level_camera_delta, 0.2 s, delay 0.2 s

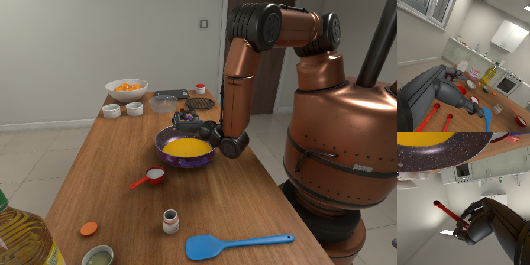R -54 290 661, -35 -41 84, -93 27 -25, 4, tips 15 25 91, 16 48 92, 5 37 56, -8 35 50. L 270 291 152, -79 18 59, 60 0 80, 81, tips 13 10 103, 18 -89 104, 3 -89 105, -11 -90 102. Camera 501, 1 49 87, 100 -2 0

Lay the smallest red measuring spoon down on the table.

R500500499501500501496t500503499i501496498m500500500r500500500 L500500500500500500500
